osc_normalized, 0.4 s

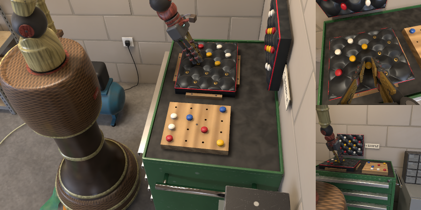R 652 109 49, 49 -9 -87, -18 -98 0, 22. Camera 770 -910 899, -20 64 -74, 98 18 -11

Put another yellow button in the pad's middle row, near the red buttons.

[-0.006, -0.001, -0.035, -0.001, 0.003, 0.000, 0.44]
